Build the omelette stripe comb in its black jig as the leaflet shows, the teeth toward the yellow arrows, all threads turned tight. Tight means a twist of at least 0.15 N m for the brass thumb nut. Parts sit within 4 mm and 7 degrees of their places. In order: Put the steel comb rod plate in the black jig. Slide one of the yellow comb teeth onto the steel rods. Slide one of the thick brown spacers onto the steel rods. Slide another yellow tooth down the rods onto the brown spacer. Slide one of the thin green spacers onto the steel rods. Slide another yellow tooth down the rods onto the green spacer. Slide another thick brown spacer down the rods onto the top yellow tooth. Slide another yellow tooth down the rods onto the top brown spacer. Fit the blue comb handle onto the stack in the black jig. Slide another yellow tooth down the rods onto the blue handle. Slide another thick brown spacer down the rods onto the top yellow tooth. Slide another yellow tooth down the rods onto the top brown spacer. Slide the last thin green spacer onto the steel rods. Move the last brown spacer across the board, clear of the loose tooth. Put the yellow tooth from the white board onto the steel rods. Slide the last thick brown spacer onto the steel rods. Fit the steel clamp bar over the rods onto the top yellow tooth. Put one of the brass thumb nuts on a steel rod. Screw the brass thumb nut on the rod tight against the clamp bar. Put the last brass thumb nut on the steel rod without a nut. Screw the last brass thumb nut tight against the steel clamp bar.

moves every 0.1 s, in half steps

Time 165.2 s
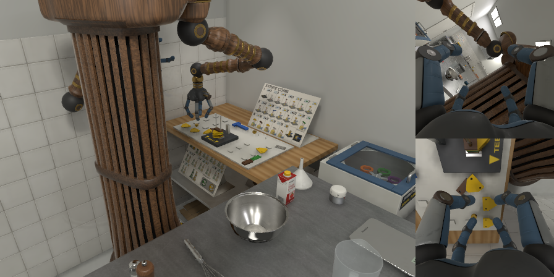C526 R481684706500600499401500512067t500457678i543500679m500543679r457500679e566586648 L436583668565470431503410543138t500579679i578500679m500421679r422500679e320636646

R457566535
R471564523
R486550512
R496532502
R501516498
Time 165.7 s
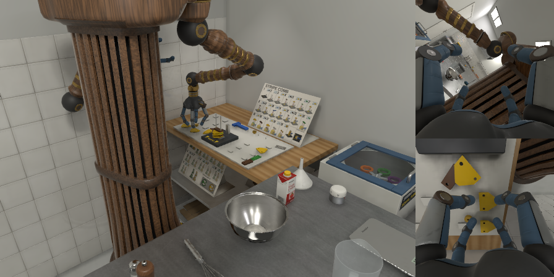C526 R475698711500600499401500512067t500457678i543500679m500543679r457500679e556595654 L435583668565470431503410543138t500579679i578500679m500421679r422500679e319636646

R501508498
hold
hold
hold
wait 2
R502504497e500496503
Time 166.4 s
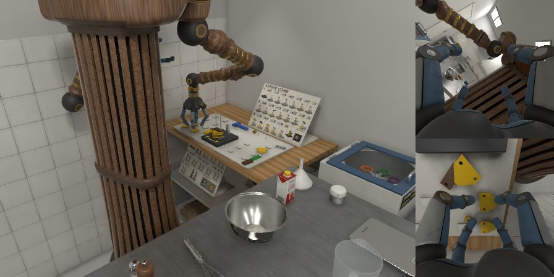C526 R476699711500600500401500512067t500457678i543500679m500543679r457500679e556596653 L435583668566469431503410543138t500579679i578500679m500421679r422500679e319636646

R504508495
R504508495
R504508495500498500500
R502510497
R501510498
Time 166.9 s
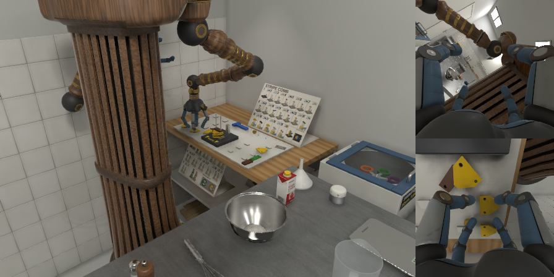C526 R476702711500600500401500511067t500457678i543500679m500543679r457500679e556596653 L435583668566469431503410543138t500579679i578500679m500421679r422500679e320636646

R500510497503500500500
R500510497
R500510497
R500510497
R501510496
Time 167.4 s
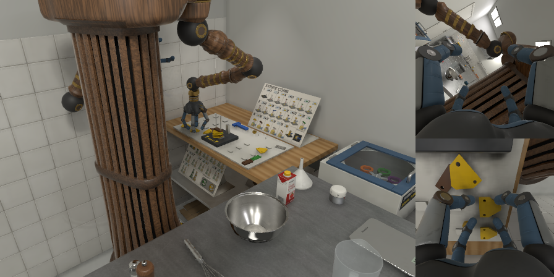C526 R476705711500600501401500511067t500457678i543500679m500543679r457500679e555598653 L435583668566469431503410543138t500579679i578500679m500421679r422500679e320636646

R502508497
R501506498
hold
hold
hold
R501502498499498502500t500503500i496500500m500496500r504500500
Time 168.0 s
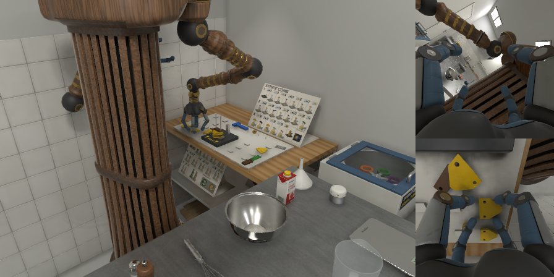C526 R476706711500600501401500511067t500457678i543500679m500543679r457500679e554599652 L435583668566469431503410543138t500579679i578500679m500421679r422500679e320636646

R501506498t500504500i495500500m500495500r505500500
hold
Rt500504500i495500500m500495500r505500500
Rt500504500i495500500m500495500r505500500
Ri495500500m500495500r505500500
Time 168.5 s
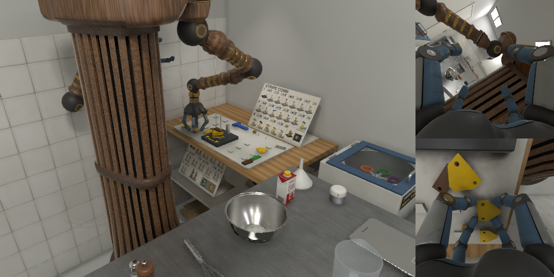C526 R476707711500600500401500510054t500463679i537500679m500537679r463500679e554599652 L435583668566469431503410543138t500579679i578500679m500421679r422500679e320636646

Rt500501501i500500499m499500500r501500500
Rt500502499i495500498m500495498r504500498
Rt500505498i490500496m500490496r509500496
R500494497
R500486497r508501497
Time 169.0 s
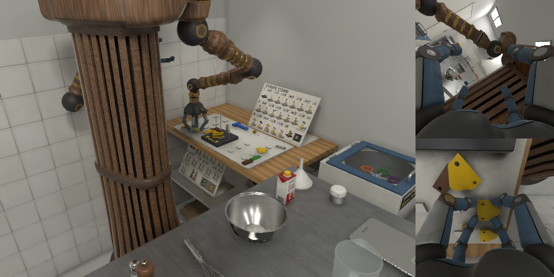C526 R476706711500600500401500510051t500464678i536499679m500535679r466498678e554599652 L435583668566469431503410543138t500579679i578500679m500421679r422500679e320636646

R502482497r507502497
R502482497r505504498
R501482498
R500486497m501492496
R500492497
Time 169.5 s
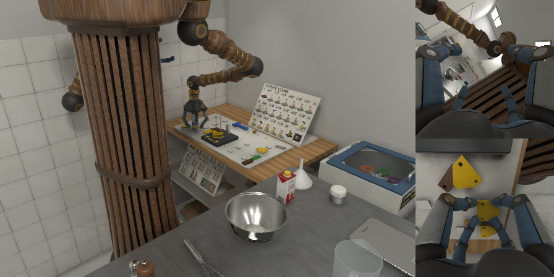C526 R476702711500600500401500510050t500465678i535499679m499535678r468499677e556597653 L435583668566469431503410543138t500579679i578500679m500421679r422500679e319636646

R500496497
hold
Rm503492497r503502499
R500496497
R501480496
R505462494e513476506
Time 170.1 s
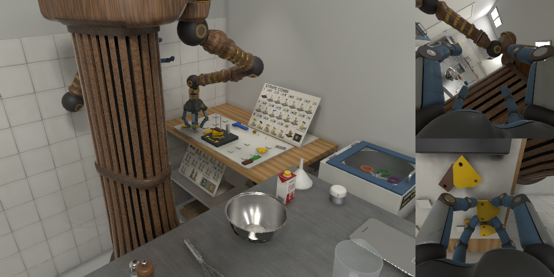C526 R476700710500600500401500510050t500465678i535499678m500535678r468500677e556596653 L435583668566469431503410543138t500579679i578500679m500421679r422500679e319636646

R516444482i491502496
R531432471
R542428459
R548428451
R550428450i491502497r503502499
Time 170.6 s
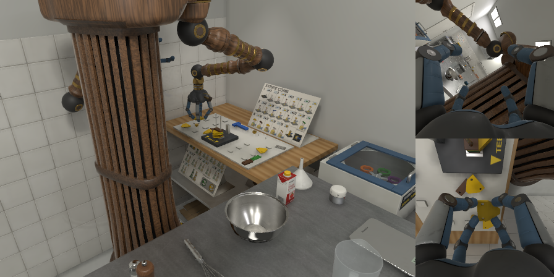C526 R485682702500600501401500510050t500465678i536499678m501535678r467499677e569586645 L436583668566469431503410543138t500579679i578500679m500421679r422500679e320636646

R550430450e553448455
R552432450e550446453
R554436448
R557448443
R564464438
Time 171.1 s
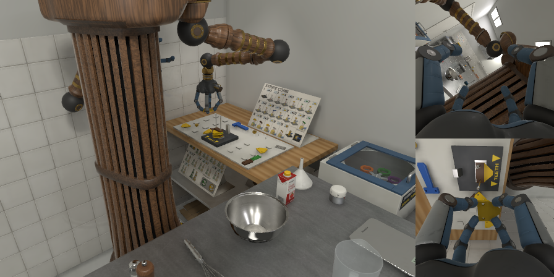C526 R499665689500600501401499510051t500465678i536500679m501536678r467499678e583573629 L436583668566469431503410543138t500579679i578500679m500421679r422500679e319636646

R560484440
R550498450
R530510468
R514516486m501492497r503504499
R504514495
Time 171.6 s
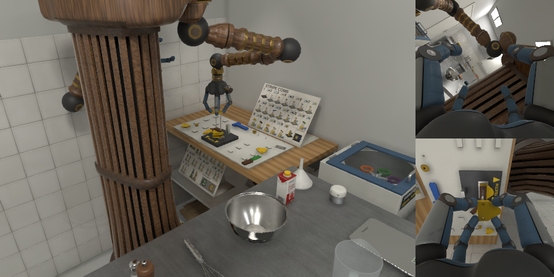C526 R511665678499600500401499510051t500465678i536500679m501536678r466499678e589570614 L436583667566470431503410543138t500579679i578500679m500421679r422500679e320636646

R500508500
R498504499
hold
hold
hold
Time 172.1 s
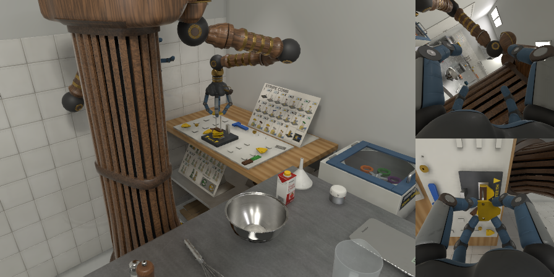C526 R511666678500600500401500510051t500465678i536500679m501536678r466499678e589571614 L436583668566470431503410543138t500579679i578500679m500421679r422500679e320636646

hold
R500502500501502498500
R500506500501504498500
R498508499
R498508499
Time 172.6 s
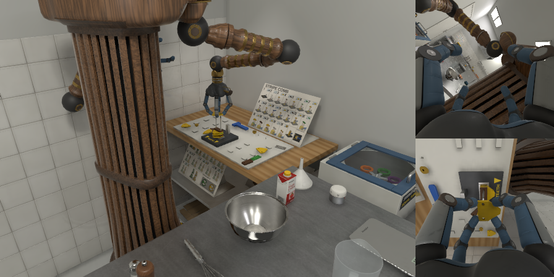C526 R511668678500600500401500512051t500465678i536500679m501536678r466500678e589572614 L436583668566470431503410543138t500579679i578500679m500421679r422500679e320636646

R498508499
R498508499
R500508497
R500508497
R498508499
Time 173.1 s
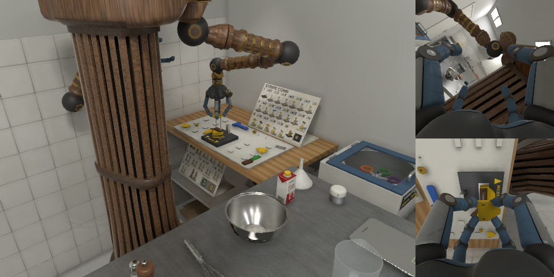C526 R511670678500600500401500512051t500465678i536500679m501536678r466500678e588573614 L436583668566470431503410543138t500579679i578500679m500421679r422500679e320636646

R498508499
hold
hold
hold
R500514497
R498532499
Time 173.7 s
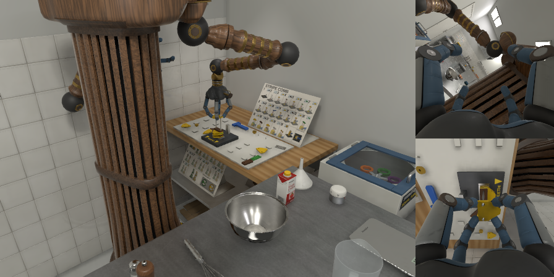C526 R511673678500600500401500512051t500465678i536500679m501536678r466500678e588575614 L436583668566470431503410543138t500579679i578500679m500421679r422500679e320636646

R498550499e491522505
R500558497
R501560498i489502496m501491497
R498554499
R498538496500500500500
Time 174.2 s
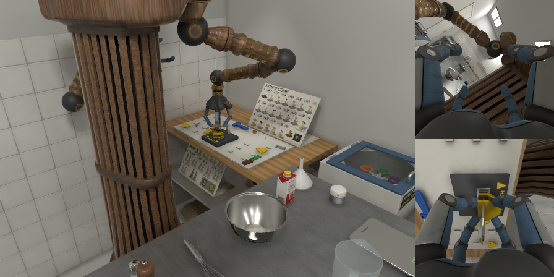C526 R511688678500600500401500512051t500465678i536500679m501536679r466500678e585582614 L436583668566470431503410543138t500579679i578500679m500421679r422500679e320636646

R500522497t500502499i492501497m501493498r502503500
R500512497t500501500i497500499m500498499r501501500
R498506499t500499500i501500500m500501500r499500500
Rt500498500i501500500
Rt500497500i502500500m500502500r498500500
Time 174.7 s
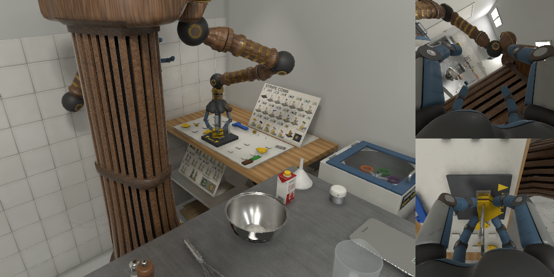C526 R511692678500600500401500512054t500464678i538500679m501538679r465499678e584584614 L436583668566470431503410543138t500579679i578500679m500421679r422500679e320636646

Rt500497500i502500500m500502500r497500500
Rt500495500i505500500m500505500r493501500
Rt500495500
Rt500496501r495501501
R500492497t500500501i497500499m499498499r501500500
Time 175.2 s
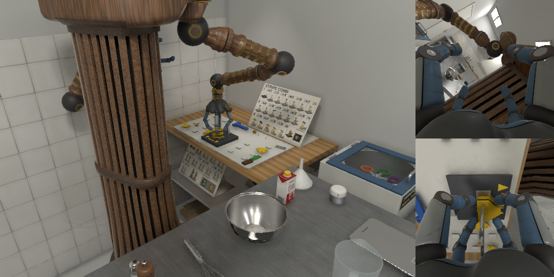C526 R511692678500600500401500512064t500458678i542500679m501542679r459500678e584584614 L436583668566470431503410543138t500579679i578500679m500421679r422500679e320636646

R500474497t500504499i492500498m499492498r507500498
R500452500t500503500i498500500m499498500r502500500
R500428500t500502499i498500499m500498499r503500499
R498412499t500499501i502500501m500502501r498500501
R500410497t500500501r498500501
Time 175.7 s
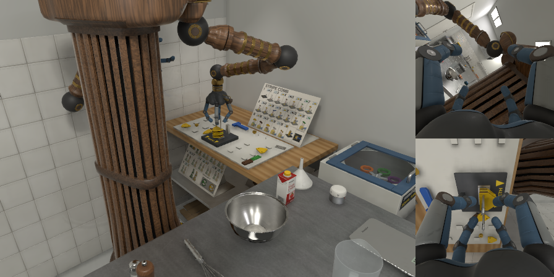C526 R511677678500600500401500512058t500461678i538500678m500538678r462500678e587577614 L436583668566469431503410543138t500579679i578500679m500421679r422500679e320636646

R501420498499502502500
R502442504499506502500e508466506
R507466513498514499500
R519484530498528499500
R530496546500542500500
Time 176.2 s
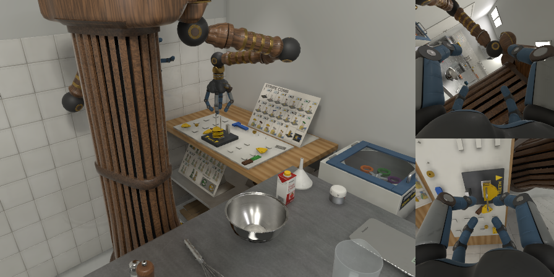C526 R514663682500600500403500524059t500461679i539500679m500540679r461500679e589570614 L436583668566470431503410543138t500579679i578500679m500421679r422500679e320636646

R538502558500554500500
R542510566500562500500
R542526569500562500500
R544542567501562498500e481540518
R544550567503562500500e477544520
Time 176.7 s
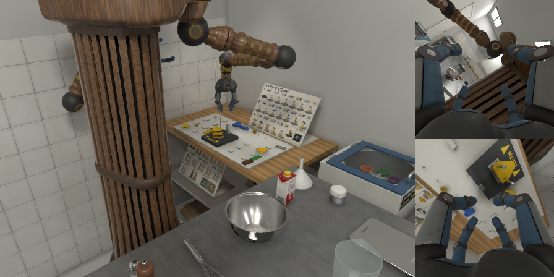C526 R525669700500600499431501573059t500461679i539500679m500540679r460500679e585579618 L436583668566470431503410543138t500579679i578500679m500421679r422500679e320636646

R544554567503562500500e474546523
R544556567501562498500
R542558566502562497500
R544558567502562497500
R540558562504558498500e464538536
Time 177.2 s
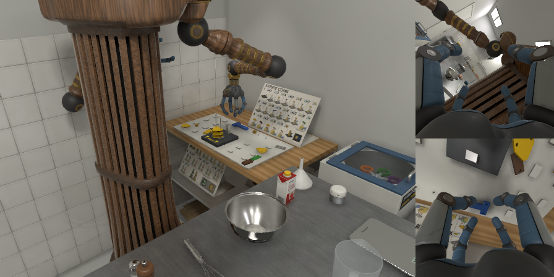C526 R536683717499600498479501598059t500461679i539500679m500540679r460500679e576592626 L436583668566470431503410543138t500579679i578500679m500421679r422500679e320636646

R532560550504546498500
R521556534502532497500
R510544516502516497500
R503528505504506498500
R500516500
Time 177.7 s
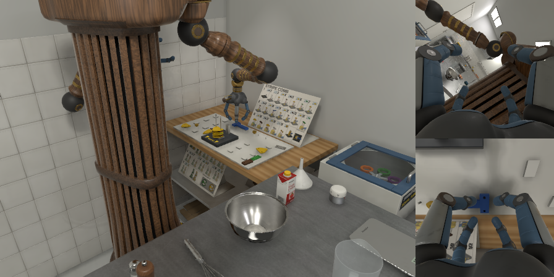C526 R543698728499600499512501599059t500461679i539500679m500540679r460500679e569599631 L436583668566470431503410543138t500579679i578500679m500421679r422500679e319636646

R500506497
hold
hold
R500514497
R498528496
